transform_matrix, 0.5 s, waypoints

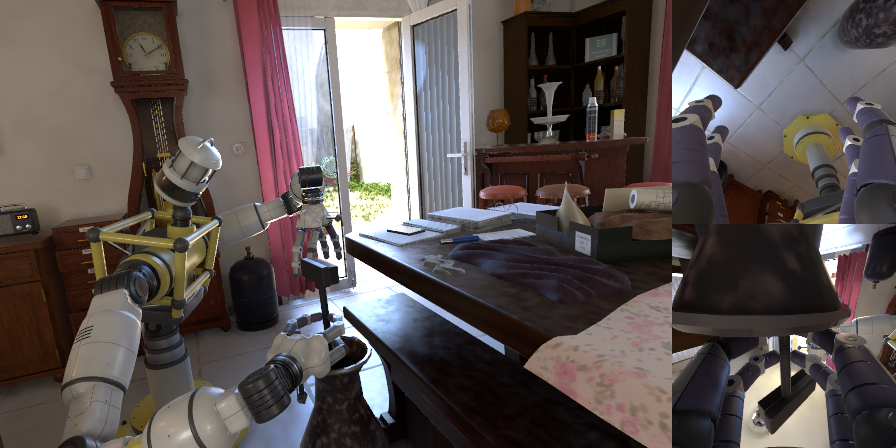R 709 -509 205, 35 94 -5, -94 34 -3, 14, tips 30 -19 234, 29 21 234, -29 22 235, -29 -18 233. L 675 -25 255, 0 0 -100, -46 -89 0, 202, tips 29 117 235, 29 -117 235, -29 -117 235, -29 117 235. Camera 781 -1579 706, -2 98 -19, 100 0 -9
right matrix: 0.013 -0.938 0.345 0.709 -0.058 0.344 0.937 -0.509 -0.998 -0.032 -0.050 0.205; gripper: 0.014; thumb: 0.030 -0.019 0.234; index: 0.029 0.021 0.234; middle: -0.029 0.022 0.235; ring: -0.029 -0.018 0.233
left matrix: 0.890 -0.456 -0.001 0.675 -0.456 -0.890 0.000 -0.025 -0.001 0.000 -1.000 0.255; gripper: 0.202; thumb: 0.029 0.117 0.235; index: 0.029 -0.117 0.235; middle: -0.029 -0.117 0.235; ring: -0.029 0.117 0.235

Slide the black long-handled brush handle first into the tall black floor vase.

right matrix: 0.010 -0.939 0.342 0.709 -0.059 0.341 0.938 -0.510 -0.998 -0.030 -0.052 0.197; gripper: 0.000; thumb: 0.030 0.002 0.225; index: 0.029 -0.010 0.219; middle: -0.029 -0.010 0.220; ring: -0.029 0.011 0.219
left matrix: 0.890 -0.456 -0.001 0.675 -0.456 -0.890 0.000 -0.025 -0.001 0.001 -1.000 0.255
